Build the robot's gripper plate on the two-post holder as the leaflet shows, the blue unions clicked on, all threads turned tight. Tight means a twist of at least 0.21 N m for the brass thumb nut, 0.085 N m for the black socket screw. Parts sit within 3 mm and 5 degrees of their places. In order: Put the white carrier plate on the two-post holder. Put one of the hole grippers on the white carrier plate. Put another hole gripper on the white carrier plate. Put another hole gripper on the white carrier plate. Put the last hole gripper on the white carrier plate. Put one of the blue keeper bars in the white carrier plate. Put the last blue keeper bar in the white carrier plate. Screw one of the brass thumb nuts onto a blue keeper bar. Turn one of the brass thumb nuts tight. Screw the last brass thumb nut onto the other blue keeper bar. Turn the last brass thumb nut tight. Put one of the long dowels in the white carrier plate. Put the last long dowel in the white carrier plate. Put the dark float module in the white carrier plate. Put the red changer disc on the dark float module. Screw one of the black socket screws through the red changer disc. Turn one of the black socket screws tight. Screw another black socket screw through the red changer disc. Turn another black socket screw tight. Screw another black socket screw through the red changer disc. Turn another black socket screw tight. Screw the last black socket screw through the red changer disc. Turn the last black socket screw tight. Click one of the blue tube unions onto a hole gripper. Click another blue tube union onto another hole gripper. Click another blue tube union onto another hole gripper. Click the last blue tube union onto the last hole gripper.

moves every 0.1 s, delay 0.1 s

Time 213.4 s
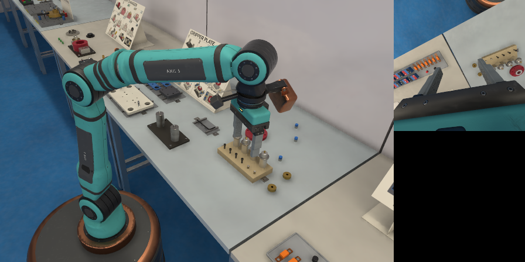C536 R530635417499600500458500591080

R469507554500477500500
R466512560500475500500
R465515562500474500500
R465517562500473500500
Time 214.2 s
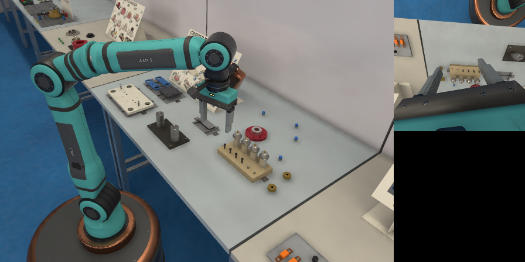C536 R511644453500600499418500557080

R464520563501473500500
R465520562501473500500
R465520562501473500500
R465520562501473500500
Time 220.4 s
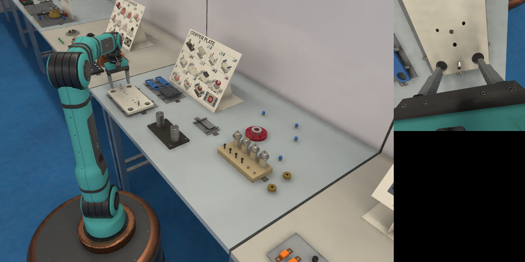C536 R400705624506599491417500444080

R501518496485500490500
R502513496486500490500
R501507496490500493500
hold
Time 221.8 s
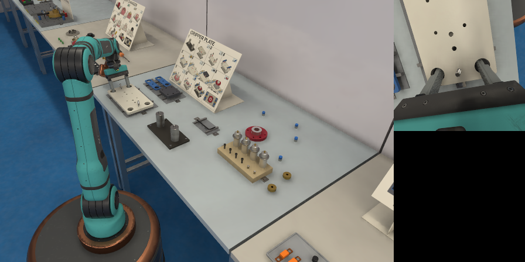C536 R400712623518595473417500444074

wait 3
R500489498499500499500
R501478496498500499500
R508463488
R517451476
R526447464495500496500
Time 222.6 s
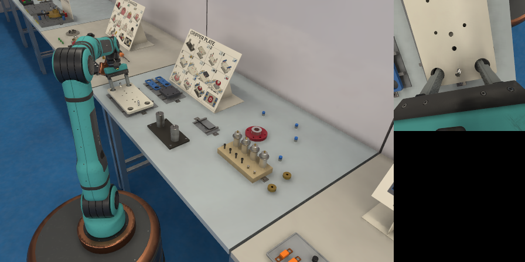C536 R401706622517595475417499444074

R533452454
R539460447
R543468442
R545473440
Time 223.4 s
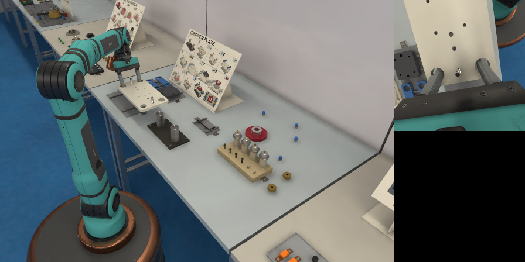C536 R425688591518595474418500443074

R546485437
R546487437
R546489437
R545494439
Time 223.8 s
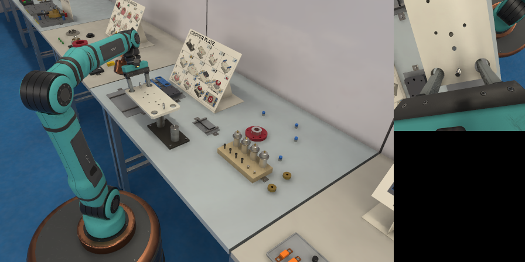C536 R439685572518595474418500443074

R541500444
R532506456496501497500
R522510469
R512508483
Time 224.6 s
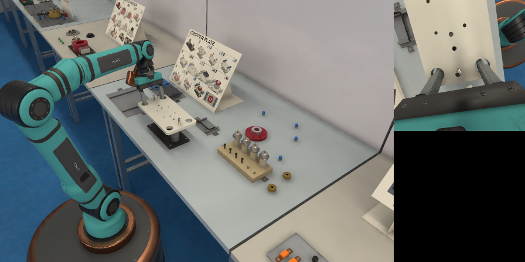C536 R453688554518595474417500444074

R500496499495500497500
hold
R499496499495500497500
hold
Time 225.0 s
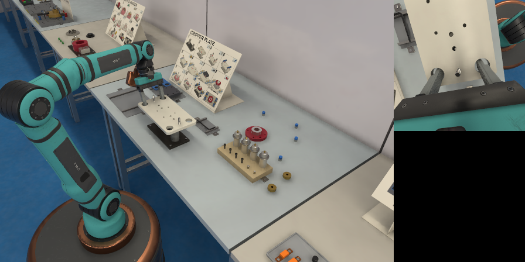C536 R453689554518594473417499444074

hold
R500496499
R500497499496500497500
R501498499
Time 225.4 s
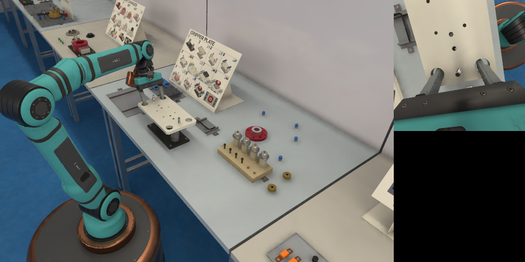C536 R453689554518594472417499444074

R500500498495500496500
R500501498
R500503499496500497500
R500503499
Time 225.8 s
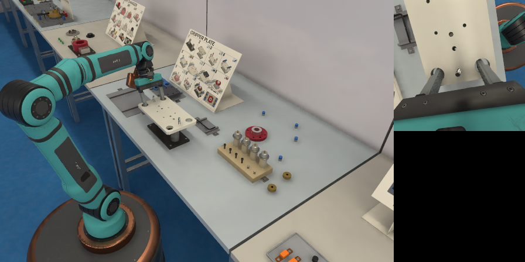C536 R453690553520594471417500444074

R500504499
R499504499
R499504499
R499504499
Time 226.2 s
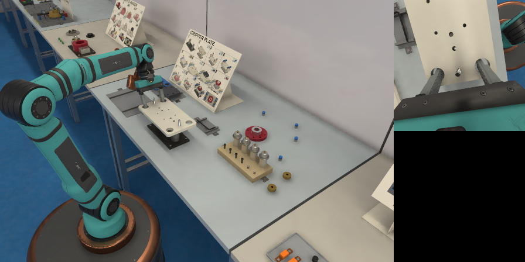C536 R453693554519594471417500444074

R500504499
R500504499498500499500
R499505500500500500500
R499503500
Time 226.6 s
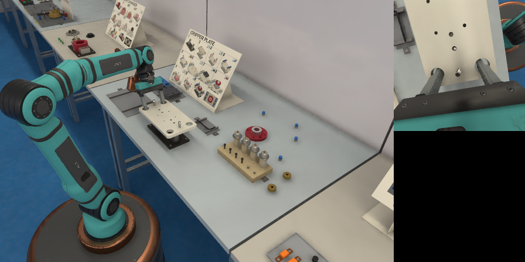C536 R453695553518594472417500444074

hold
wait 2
R499496500496500497500
hold
hold
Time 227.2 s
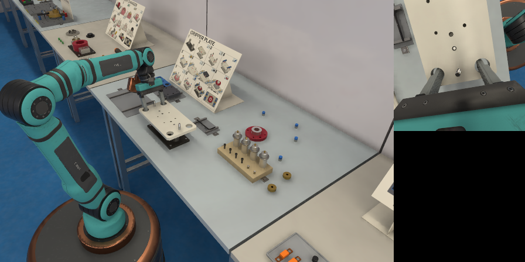C536 R453696553519594472417500444074

hold
R499499500500500500510
R499499500501500500506
R499499500500500500500
hold
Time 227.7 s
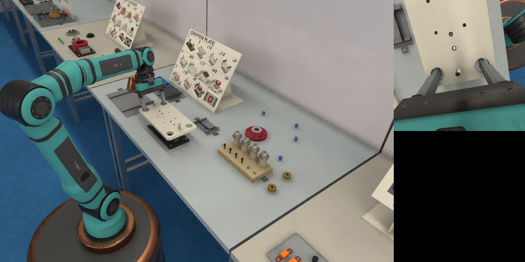C536 R453695553518594473417500444080

R500500499
R499500499505500504500
R499500500512500508500
R498498500517500512500
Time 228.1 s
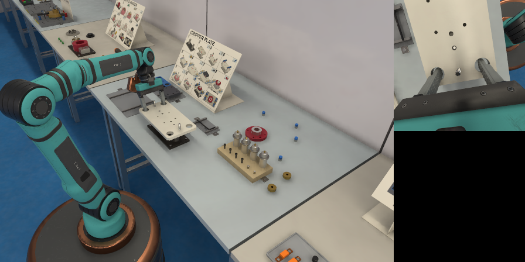C536 R453696553517595474417499444080

R498496501519500513500
R498495501518500512500
R499494501515500509500
R499488501511500506500
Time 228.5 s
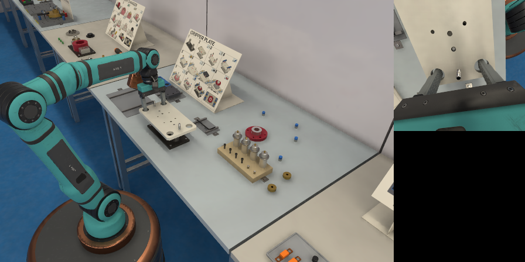C536 R453695554504600492417499444080

R499480500
R500468500
R501457499
R510453494
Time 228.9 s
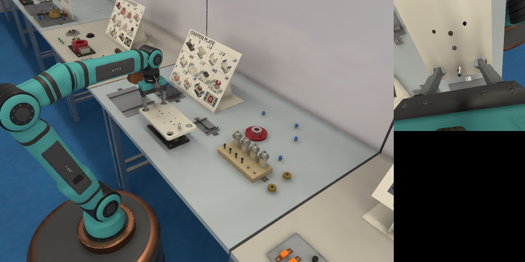C536 R453689554500600500417500444080

R522455487500500500460
R538464478500500500460
R550474471500500500460
R558484466499500500479
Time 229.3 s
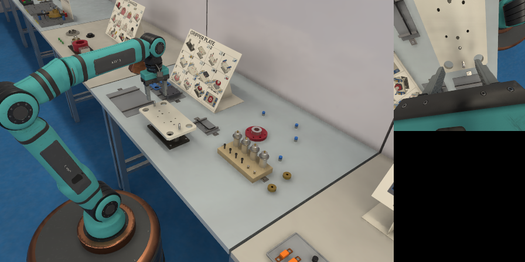C536 R460676550500600500418500443046

R562491463499500500500
R565496462
R566500462
R566502461
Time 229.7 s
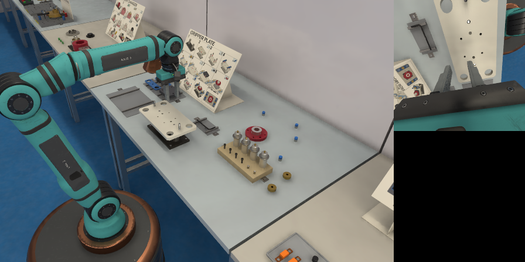C536 R478673540499600500418500443036

R566505461
R565506461
R565507461
R565508462
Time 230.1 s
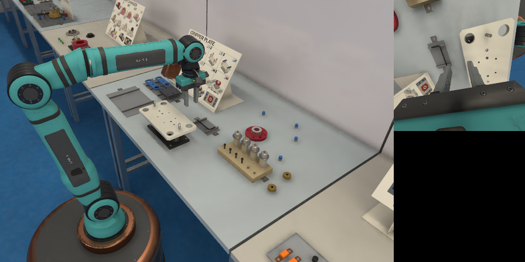C536 R498675528499600500418500443036

R566509462
R566510462
R565511462
R563513463
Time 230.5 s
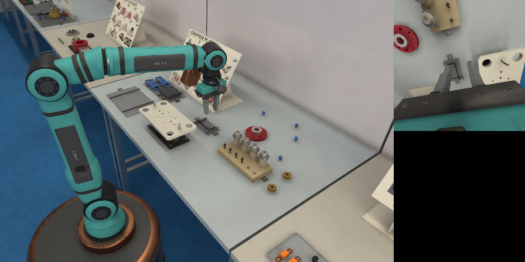C536 R518677517499600500418500443036

R559515465
R549516471
R536516478
R522512487
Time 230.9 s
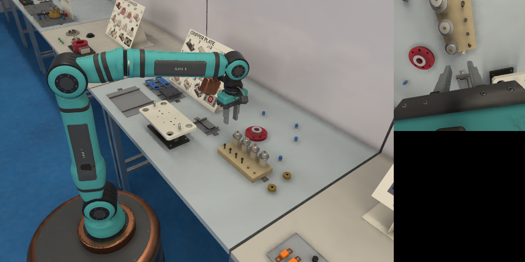C536 R536682507499600500418500443036

hold
hold
hold
hold
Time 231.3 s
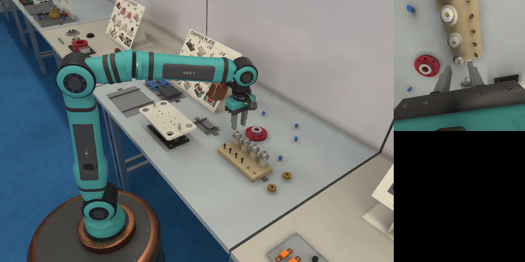C536 R540684504500600500418500443036

R499505500
R498511500
R498518500
R498522500
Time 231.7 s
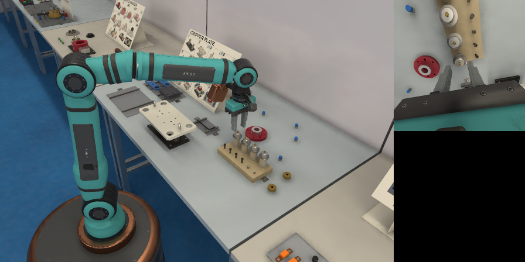C536 R540687504500600500418500443036

R498521500
R499518500
R499511500
hold
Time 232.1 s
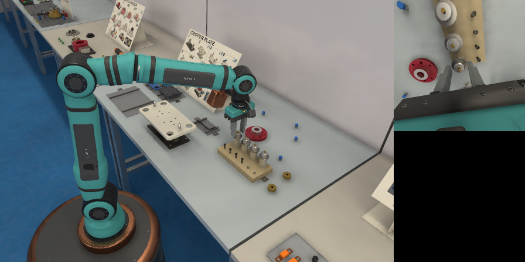C536 R540693504500600500418500443036

hold
R499500500500500500486
hold
hold
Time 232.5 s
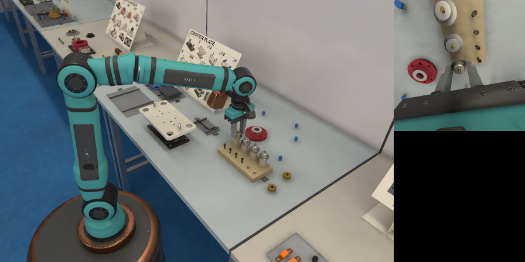C536 R540694504500600500418500443024

R499499500500500500497
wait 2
R499490500500500500490
R499479500
R499462500
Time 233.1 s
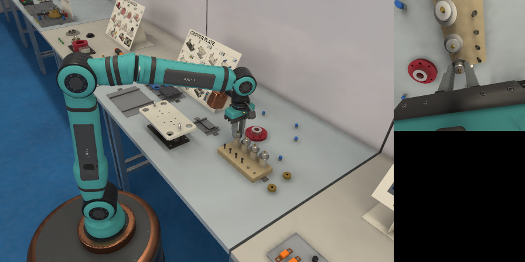C536 R540692504500600500418500443023

R497448501
R491439502
R482438505
R467446508
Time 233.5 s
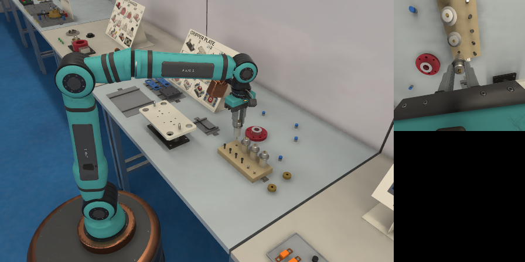C536 R538676505500600500418500443023

R452456512
R440469515
R433479517
R429489518
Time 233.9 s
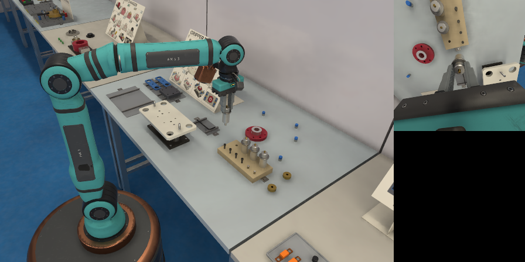C536 R522665509500600500418500443023

R428495518
R429503517
R434510516
R446520513
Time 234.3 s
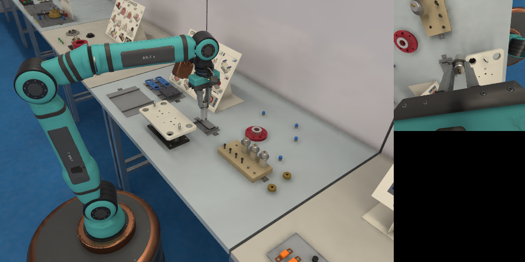C536 R501665514500600499418500443023

R461528509
R478530505
R489528502
R495519501
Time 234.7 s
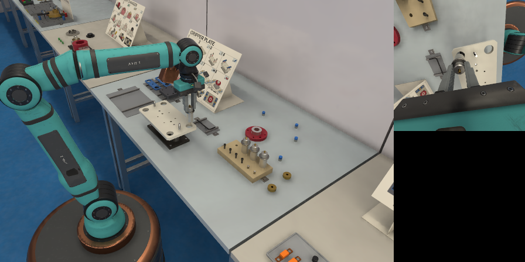C536 R492674517500600500418500443023

hold
hold
hold
hold
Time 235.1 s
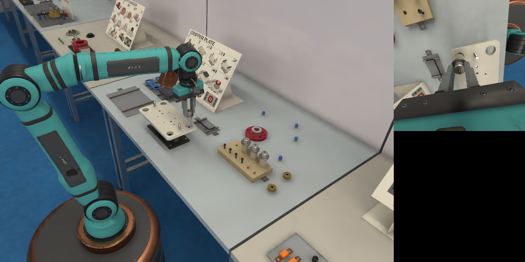C536 R491677517500600500418500443023

hold
R499499499
R499501499
R499503499
R499505499
R499506500
R499506500
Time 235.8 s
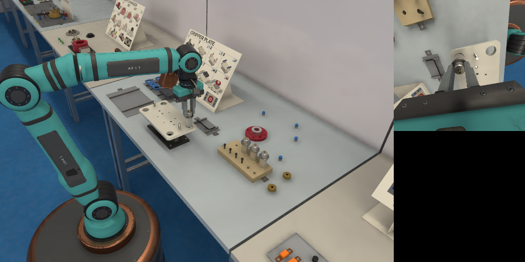C536 R491678517500600500418500443023

R499506500
R499506499
R499507499
R499507499
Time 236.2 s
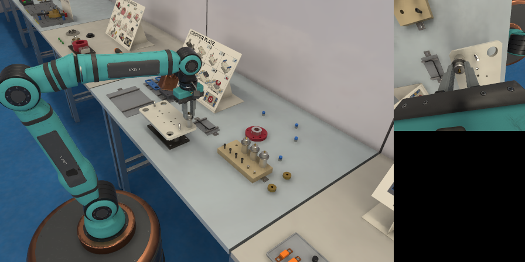C536 R491680517500600500418499443023

R499507500
R499507500
R499507500
R499506500
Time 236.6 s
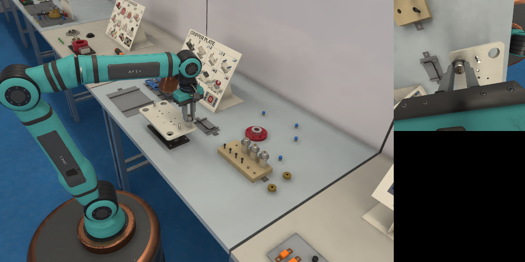C536 R491683517500600500418500443023

R499506500
R499506500
R499507500
R499507499
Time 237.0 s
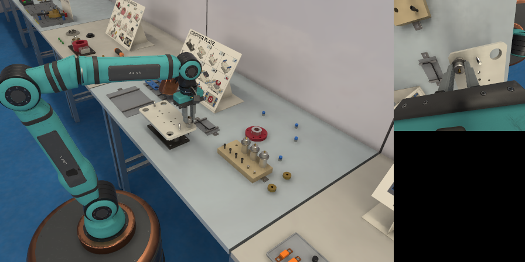C536 R491685517500600500418500443023

R499507499
R499507499
R499506500
R499506500
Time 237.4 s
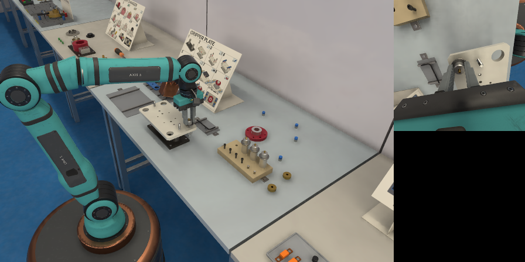C536 R491688517500600500418500443023

hold
R499502500500500499513
hold
hold
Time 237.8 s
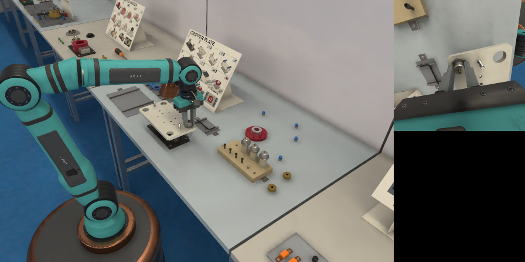C536 R491689517500600500418500443036

hold
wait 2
R499490499
R500480499
R505470497
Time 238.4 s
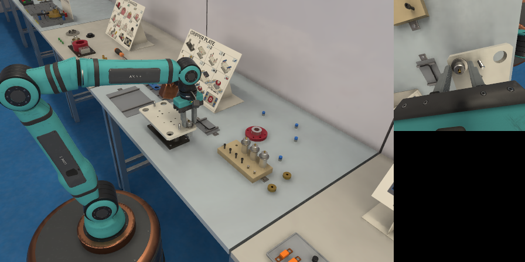C536 R491689517500600500418500443036

R513466494
R529470488
R544476482
R557486476
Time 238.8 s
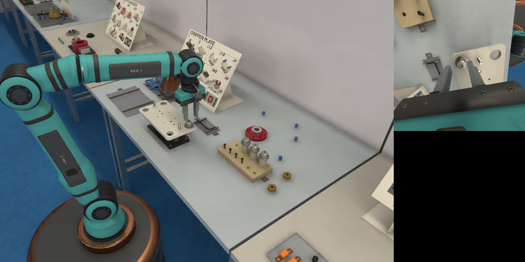C536 R496679515501600500418500443036

R564493473500500500500
R567499471
R568502471
R568506471
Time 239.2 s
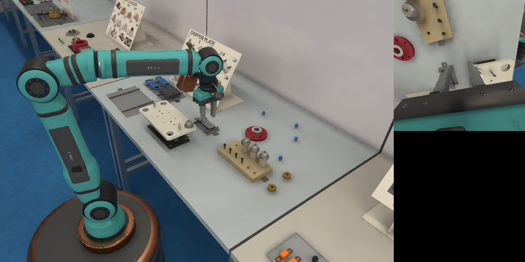C536 R515677507500600500418500443036

R568508472
R565511473
R559513475
R546515480
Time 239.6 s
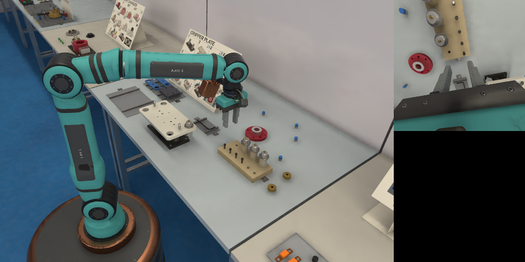C536 R536680499500600500418500443036

R532516486
R517512493
hold
R502502499
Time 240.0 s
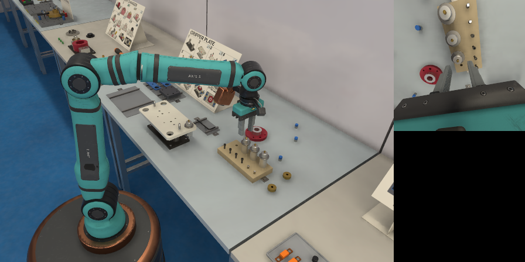C536 R546684494500600500418500443036

hold
hold
hold
R499504500
R499510500
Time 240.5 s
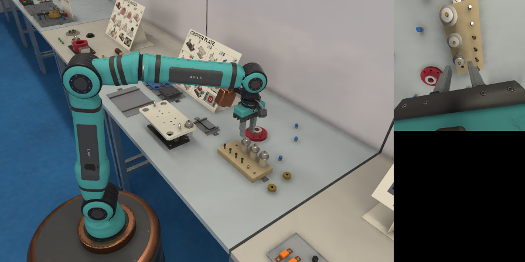C536 R547685494500600500418500443036

R499517500
R499521500
R499520500
R499517500
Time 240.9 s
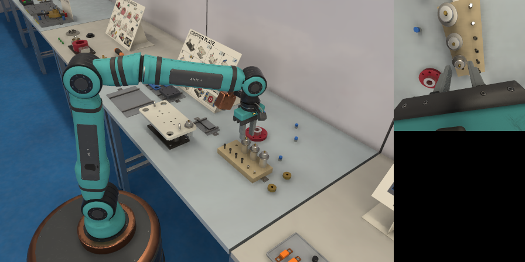C536 R547690494500600500418500443036

hold
hold
R499501500
R499500501500500500485
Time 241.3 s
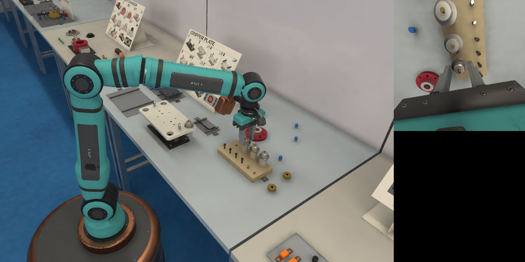C536 R547694494500600500418500443036

hold
hold
R499499500
R499499500500500500497
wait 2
R499489500500500500490
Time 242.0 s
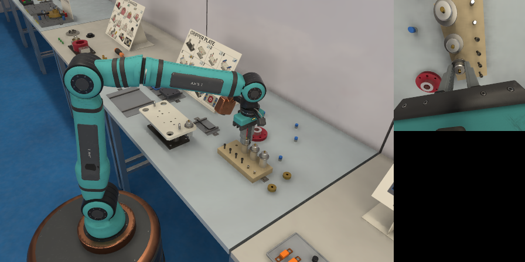C536 R547694494500600500418500443024

R499478500500500500490
R499461500500500500490
R497448501
R490442502
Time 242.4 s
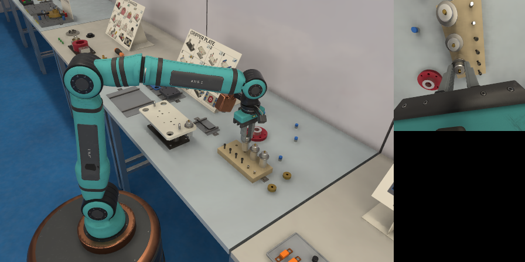C536 R547687494500600500418500443023

R479442503
R463450505
R448459507
R436470508
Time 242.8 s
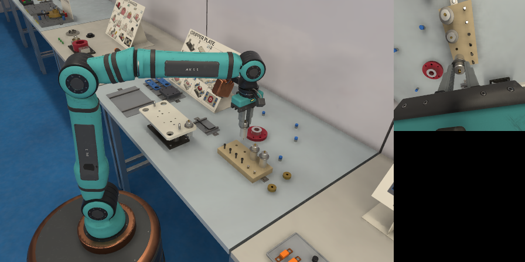C536 R540671495500600500418500443023

R429479509
R426486510
R425491510
R425494510
